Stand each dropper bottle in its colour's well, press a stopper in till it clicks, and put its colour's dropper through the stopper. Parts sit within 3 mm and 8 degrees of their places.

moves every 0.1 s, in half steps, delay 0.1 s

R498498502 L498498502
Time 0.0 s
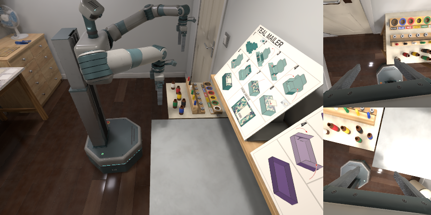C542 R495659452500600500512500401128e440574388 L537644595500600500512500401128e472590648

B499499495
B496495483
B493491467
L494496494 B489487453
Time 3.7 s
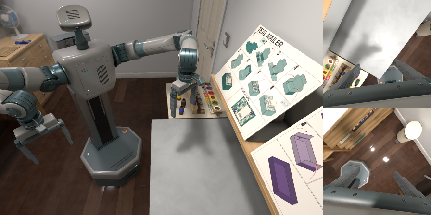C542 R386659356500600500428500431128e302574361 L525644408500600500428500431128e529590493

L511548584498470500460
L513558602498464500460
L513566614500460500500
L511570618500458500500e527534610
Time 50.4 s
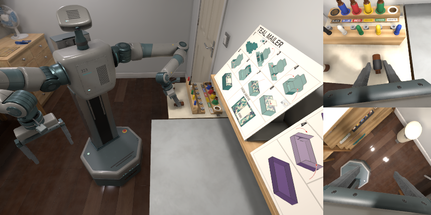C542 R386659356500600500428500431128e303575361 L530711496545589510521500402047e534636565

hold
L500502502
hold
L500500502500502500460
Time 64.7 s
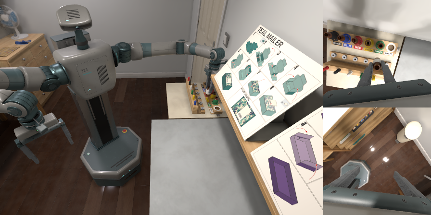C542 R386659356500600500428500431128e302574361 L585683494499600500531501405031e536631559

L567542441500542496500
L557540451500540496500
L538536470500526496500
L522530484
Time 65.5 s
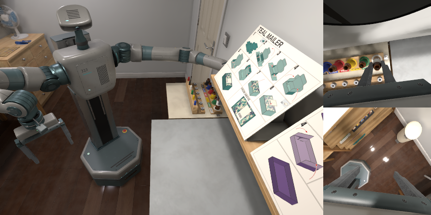C542 R386659356500600500428500431128e302574361 L598695482500600500503500400031e539636543

L498502500
hold
hold
hold
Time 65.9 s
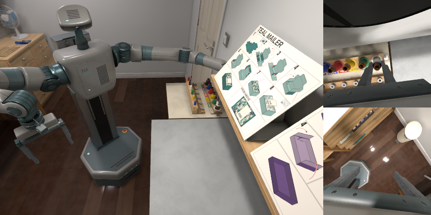C542 R386659356500600500428500431128e302574361 L598695482500600500503500400031e539636543

L498504502
L496514502
L496528502
L496538502
L498534502
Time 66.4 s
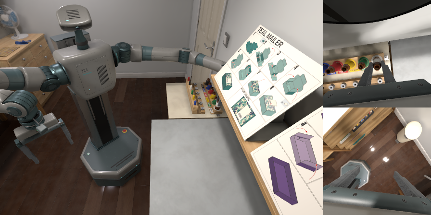C542 R386659356500600500428500431128e302574361 L598699482500600500503500400031e539638544

L498522500
L498510500
L498502500500500500517
L498500500
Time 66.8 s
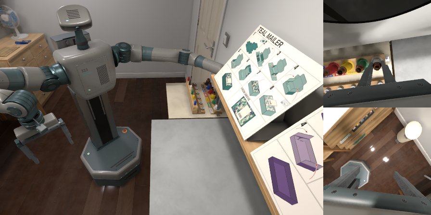C542 R386659356500600500428500431128e302574361 L598703482500600500504500400032e539639544

hold
hold
L494498500
L468502500e496498520
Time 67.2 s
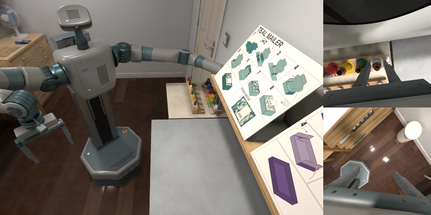C542 R386659356500600500428500431128e302574361 L598703482500600501503501400048e539639543

L438506501
L410512501
L394516499498500500491
L392518499
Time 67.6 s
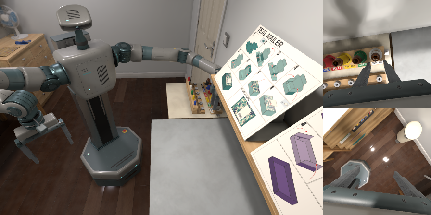C542 R386659356500600500428500431128e302574361 L585705482501600500503500400046e537640552

L404518499
L434514499
L464512498
L486508500
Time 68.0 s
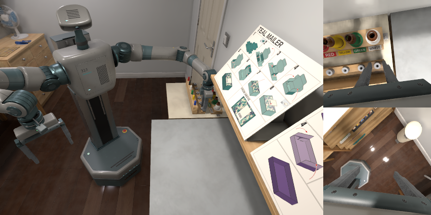C542 R386659356500600500428500431128e302574361 L572708481501600500503500400039e535641559

hold
hold
hold
L498496500500500500461
hold
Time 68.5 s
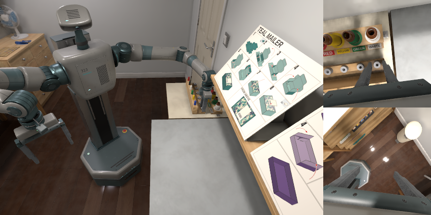C542 R386659356500600500428500431128e302574361 L571709481500600500504500400039e535641559

hold
hold
L500494502
L500476502
L506454502
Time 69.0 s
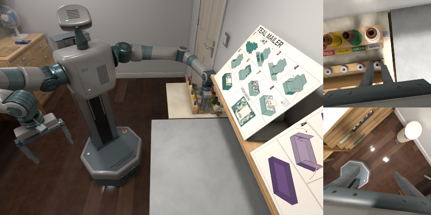C542 R386659356500600500428500431128e302574361 L572709481500600500504500400024e535641559

L530436502
L558426501
L584426503e517474450
L598432503e517472442
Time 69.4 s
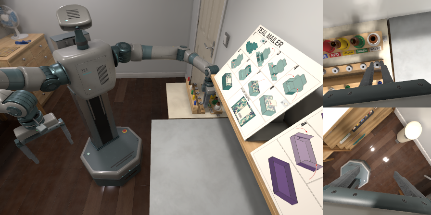C542 R386659356500600500428500431128e302574361 L578698481500600500504500400024e537637554

L600448505e517474436
L590464503
L562484503
L534496502
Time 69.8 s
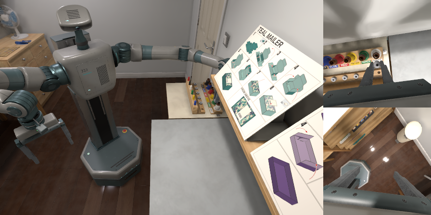C542 R386659356500600500428500431128e302574361 L595690482499600499504500400024e539633544

L512506502
L504506502
L500506502
L498504502
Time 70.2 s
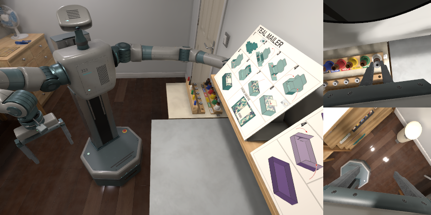C542 R386659356500600500428500431128e302574361 L598691482500600500503500400024e539634544

hold
hold
hold
L498504500
L498512500
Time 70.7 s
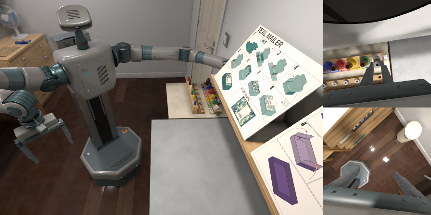C542 R386659356500600500428500431128e302574361 L598691482500600500504500400024e539634544

L498522500
L498530502
L498534502
L498534502
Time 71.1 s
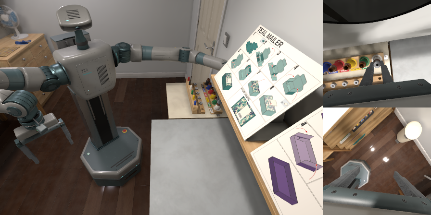C542 R386659356500600500428500431128e302574361 L598695482500600500504500400024e539636544

L498536502
L498532502
L500514502
L500494502
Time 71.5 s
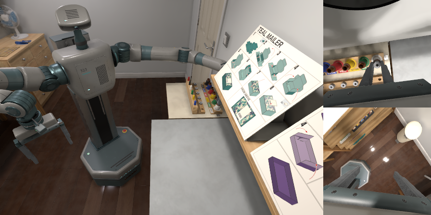C542 R386659356500600500428500431128e303574361 L598696482501600499504499400024e539636544

L500482502
L498476502
L496476502
hold
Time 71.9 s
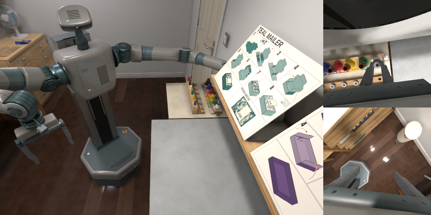C542 R386659356500600500428500431128e302574361 L598694482500600500503500400024e539635544

hold
hold
hold
L498510500
